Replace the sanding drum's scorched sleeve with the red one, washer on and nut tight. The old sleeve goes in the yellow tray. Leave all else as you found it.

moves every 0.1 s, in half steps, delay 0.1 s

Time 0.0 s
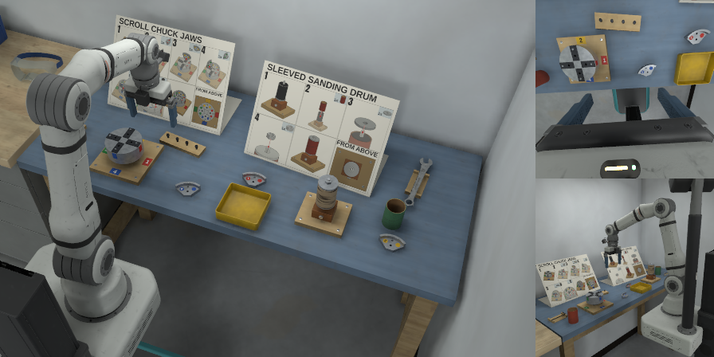C548 R428772545500600500594500467110e407682460

hold
B500500498
B500500491
B500500481
B500500467
R503500499 B500500454
B500499442
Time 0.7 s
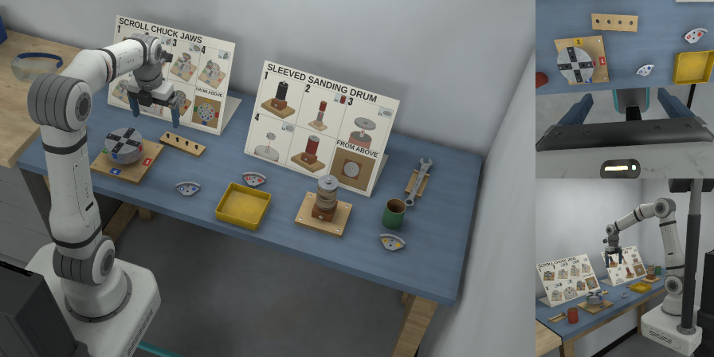C548 R430772544500600500594500465110e408682459

B500499429
B500499419
R501500498 B500498408
B500498399
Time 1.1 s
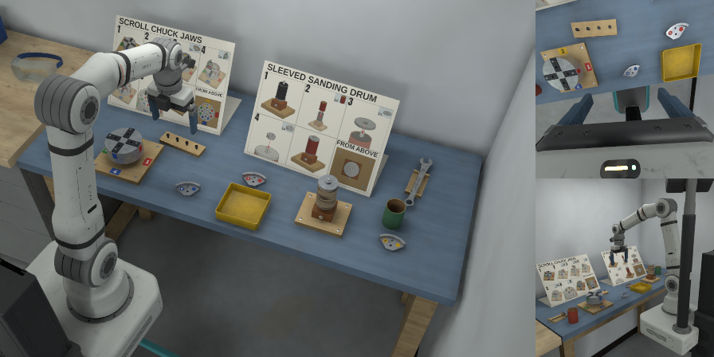C548 R445772539500600500589500454110e411682458

R504500499 B499497390
R502500500500502500500 B499497383
B500494379
B501493377
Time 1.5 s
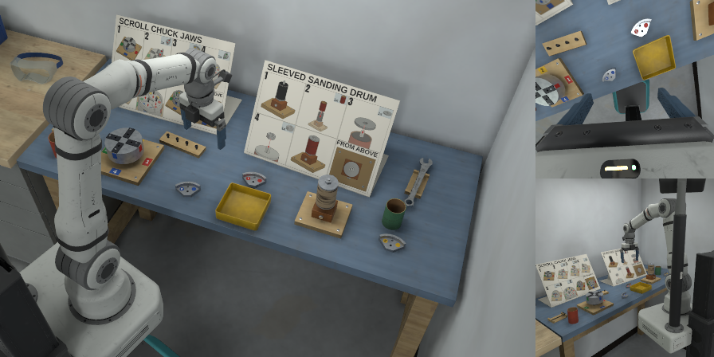C548 R466772527500600500577500436110e417682455

R504502500 B498495375
B501491376
B502488384
B499491384
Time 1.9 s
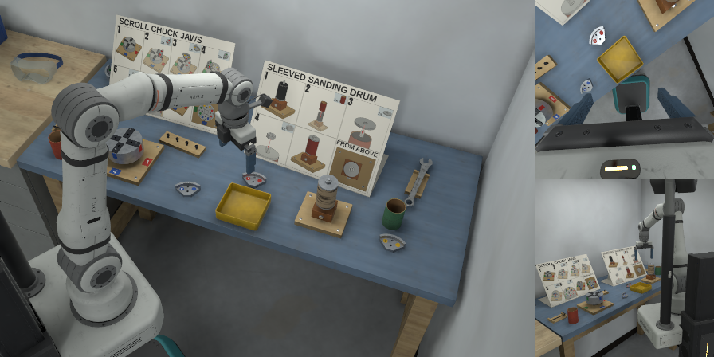C548 R489772507500600500558500419110e424682449

B500489386
B503484400
B502485410
B499488419
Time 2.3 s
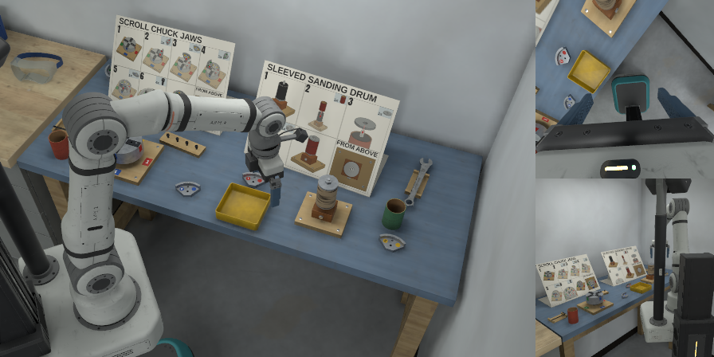C548 R508772482500600500537500407110e429682442

B501483432
R508504493 B500482442
R503502501 B499483449
R491496508499498498500 B499481459
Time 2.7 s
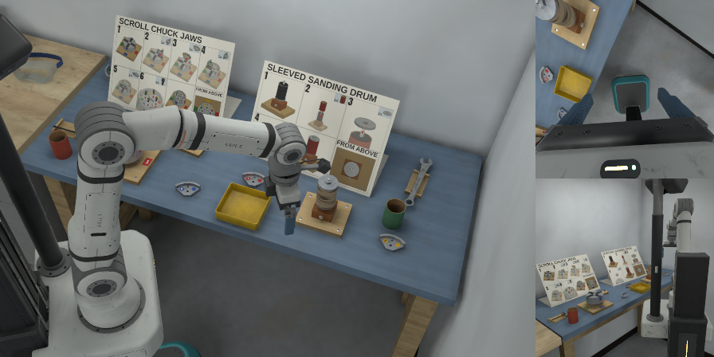C548 R516773464499600500521501402110e432682438

B499480472
R504502499
R496498505 B502480487
B511479493
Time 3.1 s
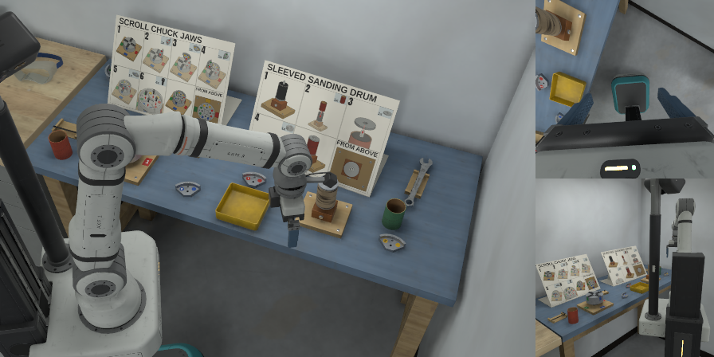C548 R518772458500600500515500401110e432682437

R505502496 B520480502
R504502502 B528482513
B535482517
R500500500 B542483518
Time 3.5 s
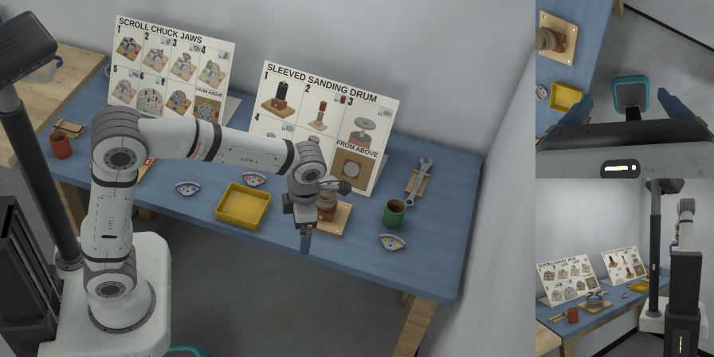C548 R527772453500600500511500401110e441682436

B546484519
B549484519
B551485519
B551486520
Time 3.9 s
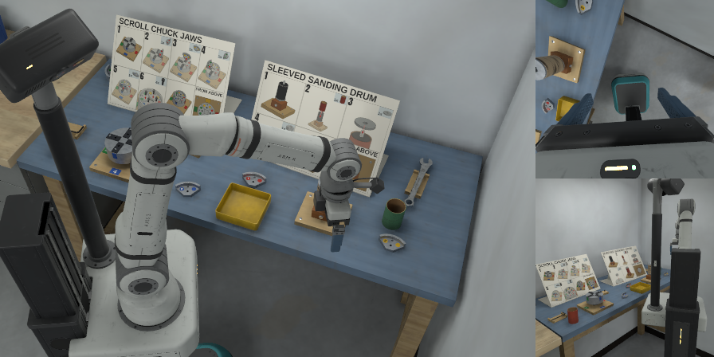C548 R545772455500600500511500401110e459682438

R501500502 B548487520
B544487520
B539488520
B532488520
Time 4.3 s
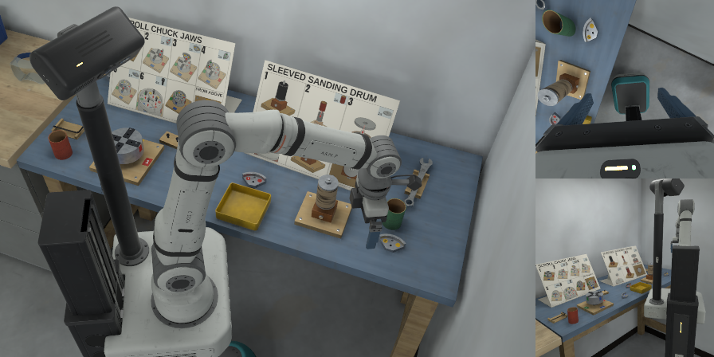C548 R565772458500600500511500401110e479682440

B523488520
B514488520
B505488522
B500488530
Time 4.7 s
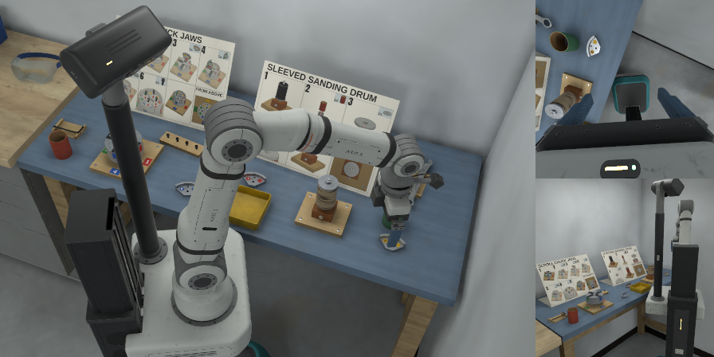C548 R576772459500600500511500401110e490682441

B498489539
B498490552
R501502502 B498490569
B498490584
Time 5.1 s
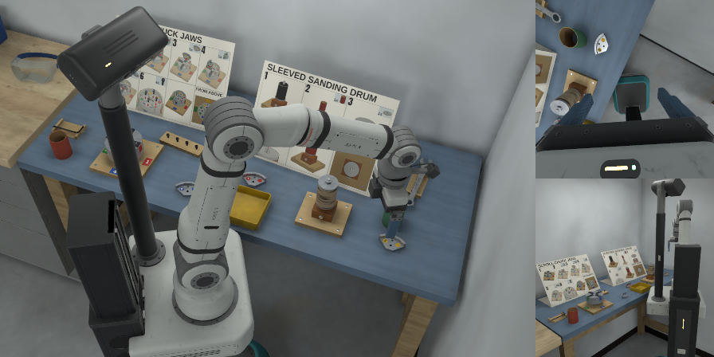C548 R574772466500600500517500402110e489682443

R499500503 B498492594
B498493601
R498500501500498500500 B500494605
R499500503 B501494602
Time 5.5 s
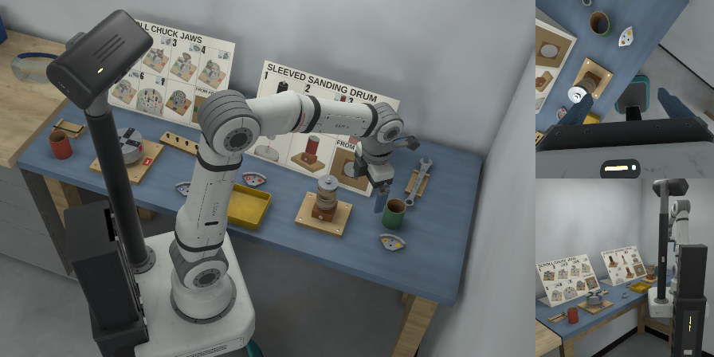C548 R566772485500600500534500406110e487682448

B501495595
B502497582
B503497564
R501500498
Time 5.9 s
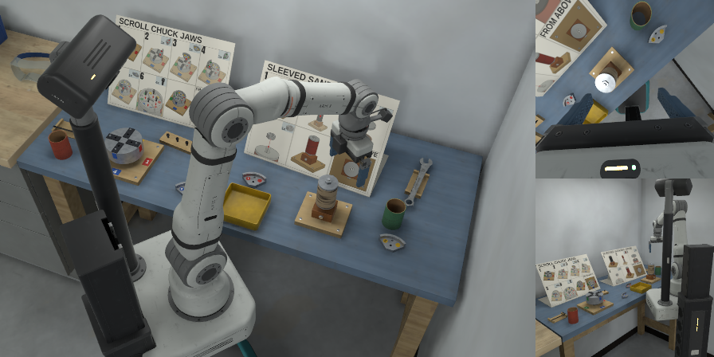C548 R555772504500600500550500414110e483682453

R503500495
R502500498500502500500
hold
R500500498
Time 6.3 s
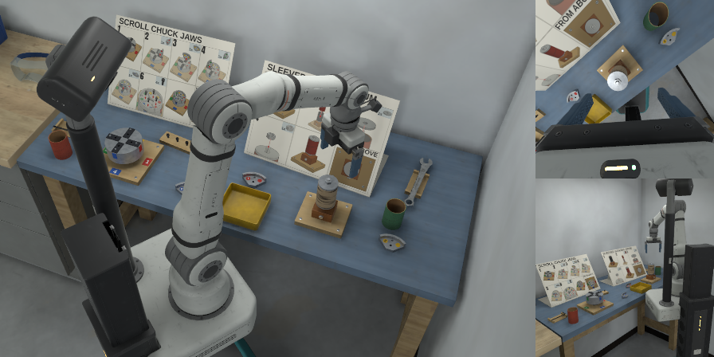C548 R551772509500600500555500416110e483682454

hold
hold
hold
hold
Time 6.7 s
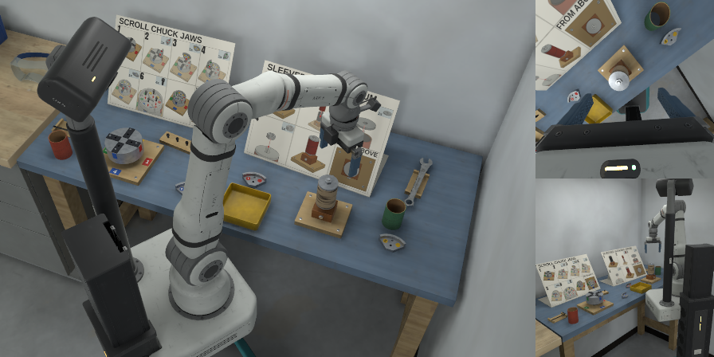C548 R551772510500600500555500417110e483682454

hold
B500500500 E502501
E517504
E544511
E579520
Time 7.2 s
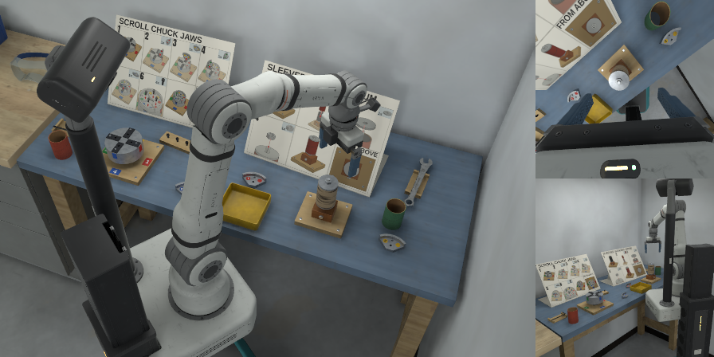C548 R551772510500600500555500417110e483682454

E612529
E638535
E655539
E660541
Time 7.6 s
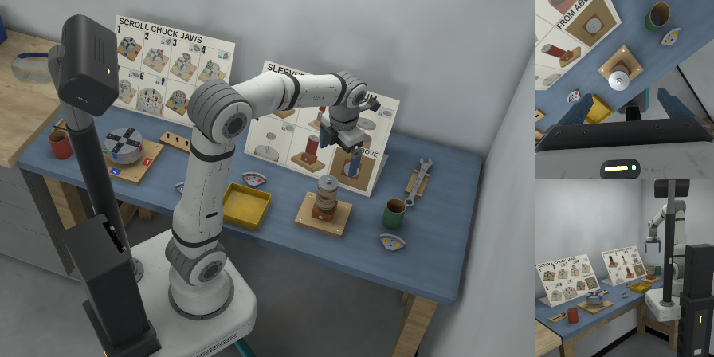C548 R551772510500600500555500417110e483682454

E654539
E636535
E608528
E572519
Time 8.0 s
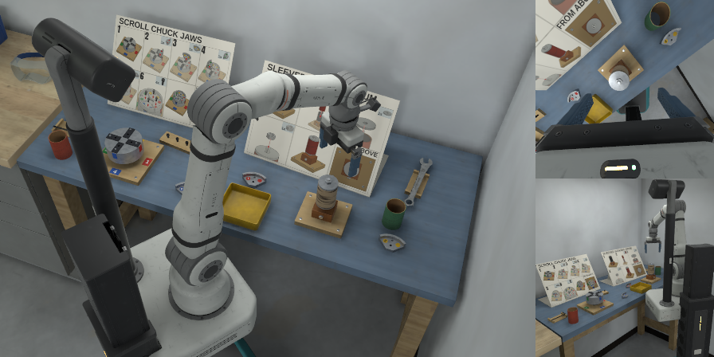C548 R551772510500600500555500417110e483682454

hold
hold
hold
hold
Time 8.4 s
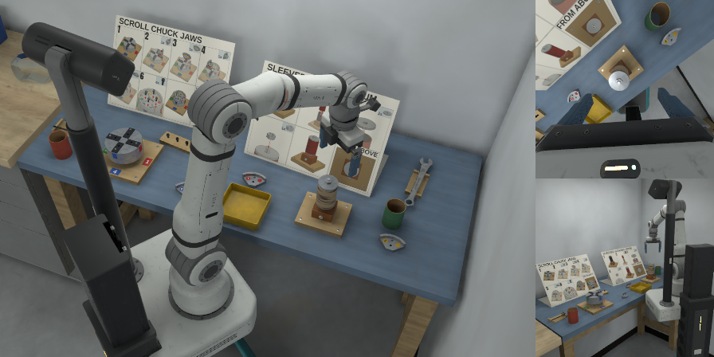C548 R551772510500600500555500417110e483682454

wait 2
R500500500500504500460
R496504502500530500460
R490508503500558500460
R488510504500574500460
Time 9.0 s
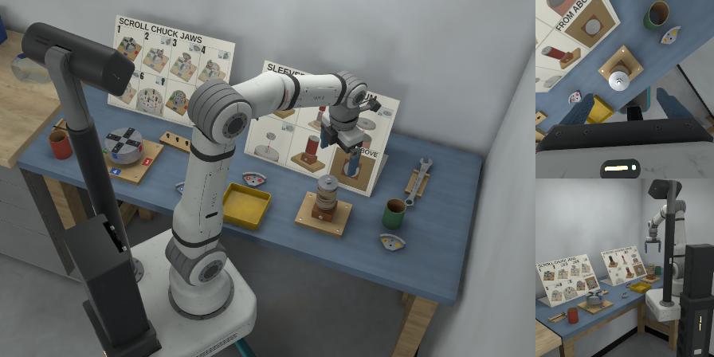C548 R551773510500600500549500413101e483682455

R490508503500578500460
R493508504500578500467
R493508504500578500500
R493508504500576500500
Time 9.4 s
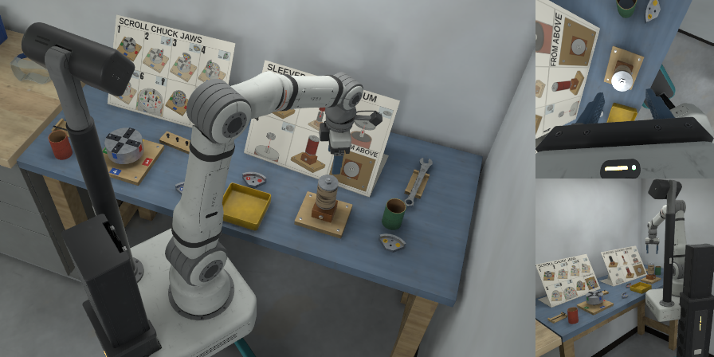C548 R549775511500600499498499400065e482682455

R492508502502576499500
R492508502502578499500
R492506502500578500500
R495506503500578500500
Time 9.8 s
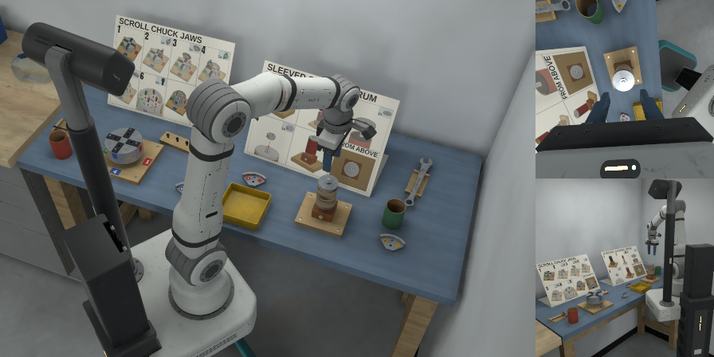C548 R547776511500600500447500415050e482682455

R495508503500576500500
R495510503500576500500
R494510501500578500500
R496512502500578500500
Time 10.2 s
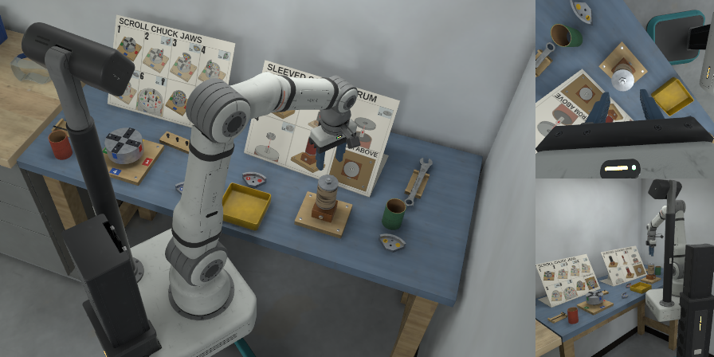C548 R546778512500600500411500454050e482682455

R498514501502574499500
R498522501502560499500
R499526498500542500500
R500518500500522500500
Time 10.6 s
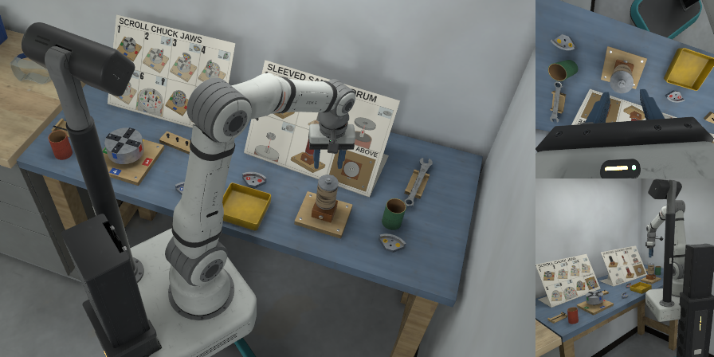C548 R545781512500600500400500503050e483682456

R500508500500508500500
hold
hold
hold
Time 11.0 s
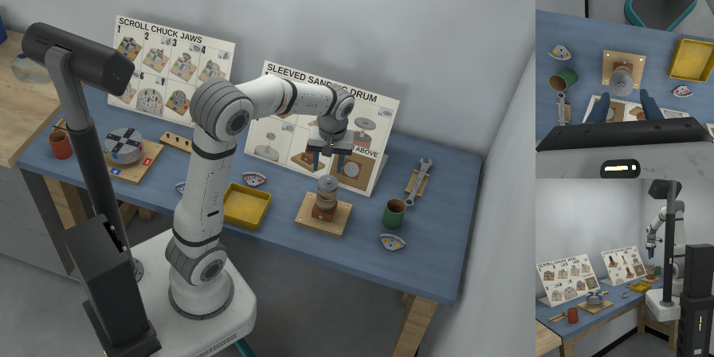C548 R545784512500600500401500513050e483683457

R504514500500512500484
R509530500500524500500
R511542499500530500500
R507540501500528500500
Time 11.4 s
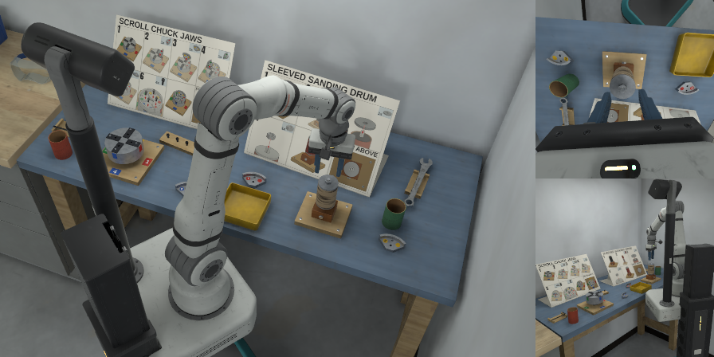C548 R546787512500600500403500523041e485683458

R502534499500520500500
R500528500500510500500
R500518500
hold
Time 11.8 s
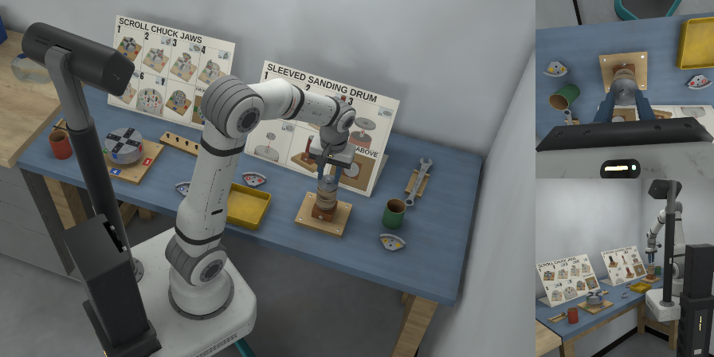C548 R547794512500600500406500535034e488684460

hold
hold
R500500500
R500504500
R500506500
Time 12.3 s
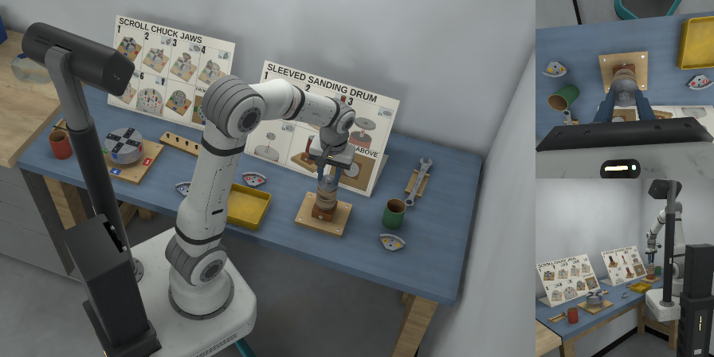C548 R547795512500600500406500535034e489684461

R500508500
R500506500
R500506500
R500506500
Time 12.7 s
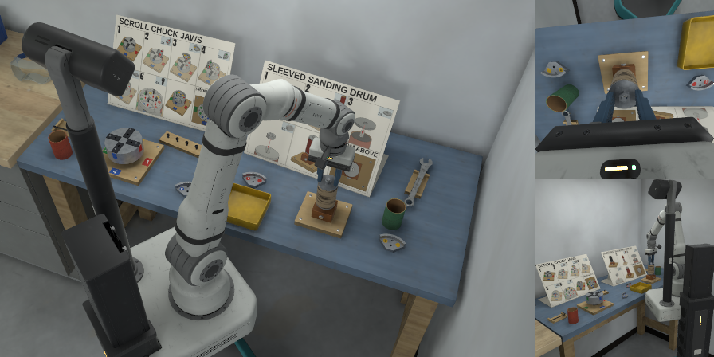C548 R547796512500600500406500535034e489685461

R500508500
R500500500
hold
hold
hold
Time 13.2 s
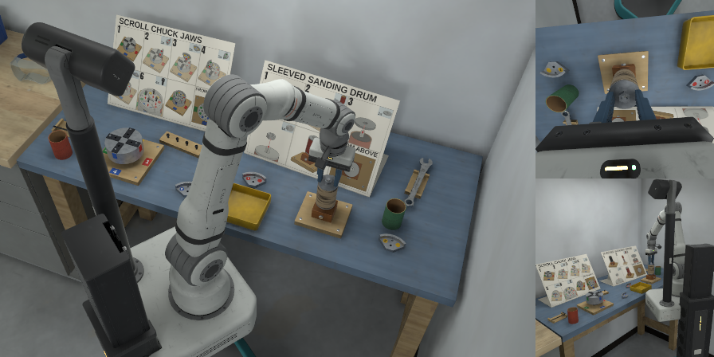C548 R547796512500600500406500535034e489685461

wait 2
R499498498
R499498498500500500466
hold
R502498499
hold
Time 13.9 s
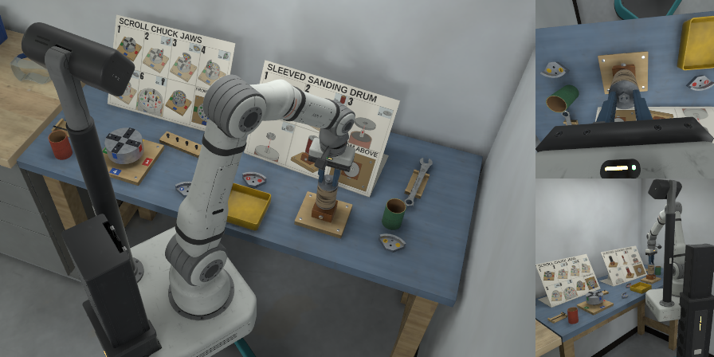C548 R547796512500600500406500535022e489685461

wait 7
R500496500
hold
hold
R500496500500456500500
R500496500500412500500
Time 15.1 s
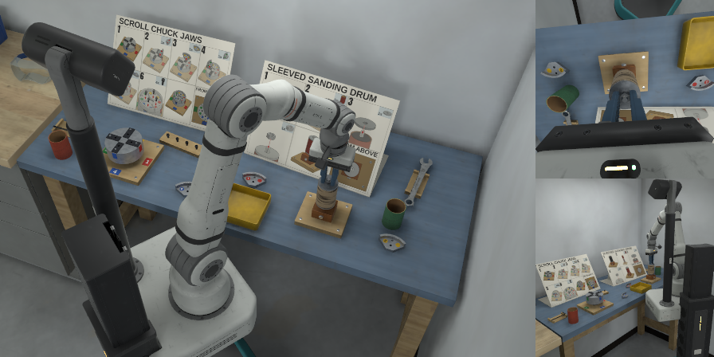C548 R547796512500600500406500535016e489685461

R500496500500386500500
R498496501500384500500
R498496501500384500500
R498496501500384500500
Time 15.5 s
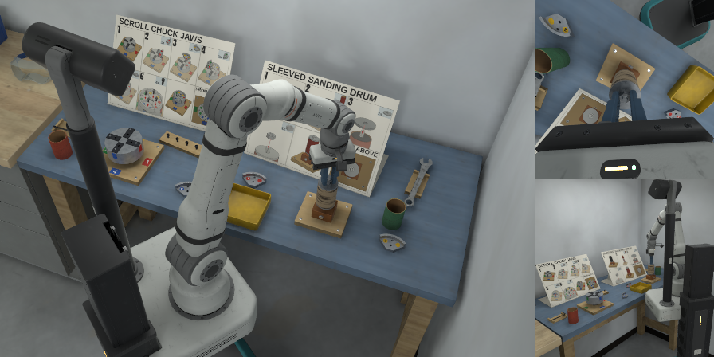C548 R547796512500600500406500467016e489685461

R498496501500384500500
R497496499500384500500
R497496499500384500500
R497496499500384500500
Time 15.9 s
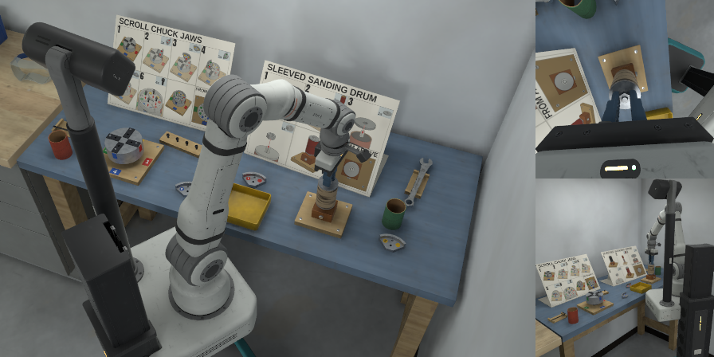C548 R548796512500600500459500409016e489685461

R497496499500384500500
R497496499500384500500
R496496497498384501500
R496496497498384501500
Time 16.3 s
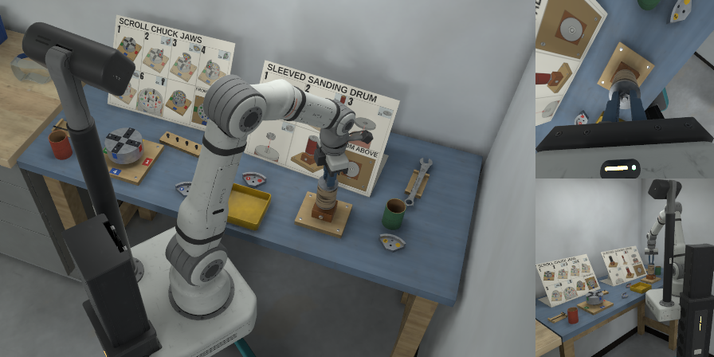C548 R548796512500600500537500407016e489685461

R496496497498384501500
R498496496500384500500
R498496496500384500500
R498496496498384501500
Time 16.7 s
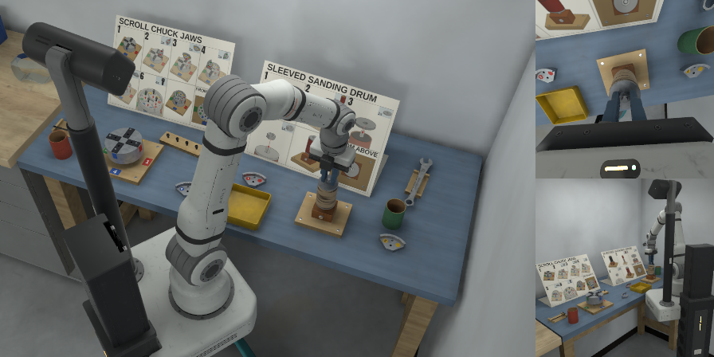C548 R547796512500600501593500463016e489685461

R498496496497384499500
R500496496499382498500
R500496496499382498500
R500496496500384500500
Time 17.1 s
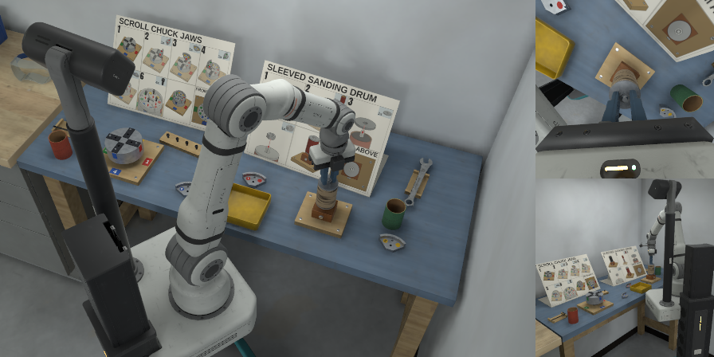C548 R547796512500600500591500542016e489685461

R500496496500384500500
R501496497499384498500
R501496497499384498500
R501496497499392498500
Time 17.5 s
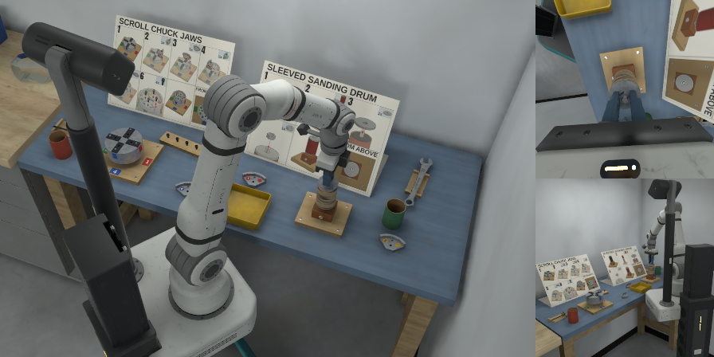C548 R547796512500600500532500595016e489685461

R501496497500430500500
R502496499500470500500
hold
hold
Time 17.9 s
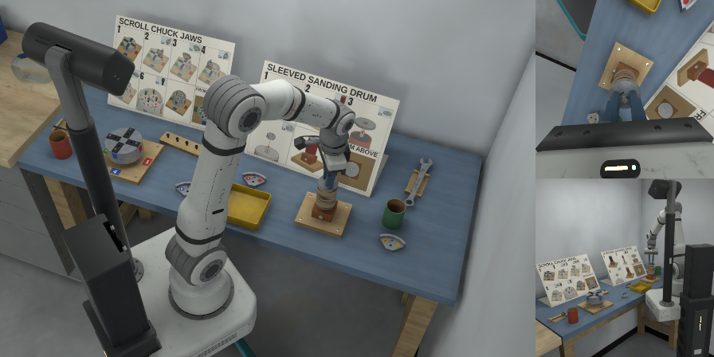C548 R547796512500600500481500598016e489685461

R502496499499502498511
hold
hold
hold
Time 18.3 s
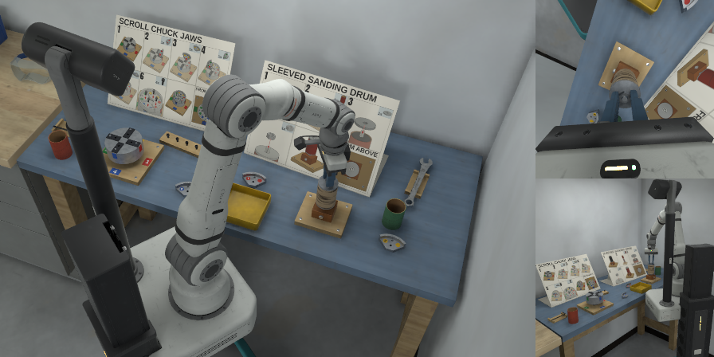C548 R547795512500600500480500598023e489685461

R499502498500508500500
R499500498500544500500
R500500500500586500500
R500500500500610500500
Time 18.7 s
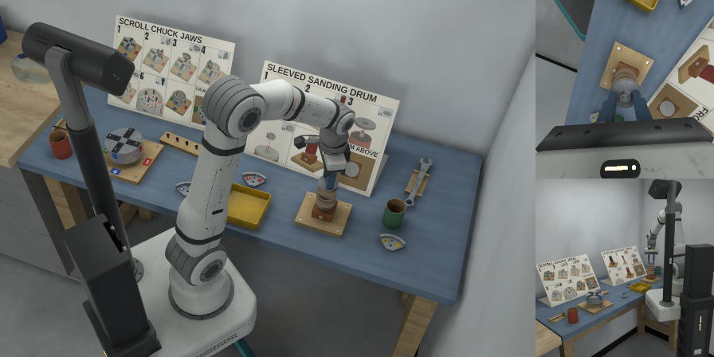C548 R547796512500600500492500600027e489684461

R500500500501614502500
R500500500501616502500
R500500500500616500500
R498500501500616500500
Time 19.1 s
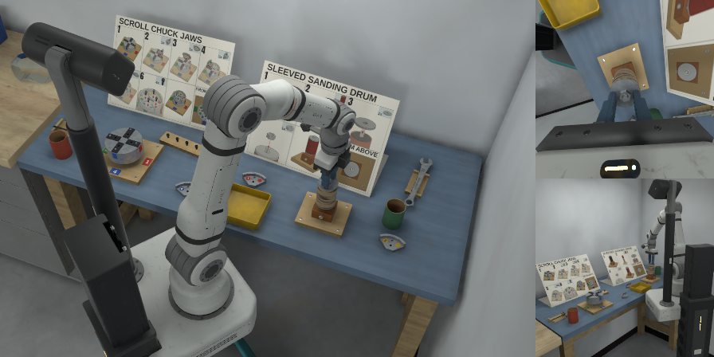C548 R547795512500600500564500577027e489685461

R498498501500616500500
R500498500500616500500
R500500500500614500500
R500500500500614500500
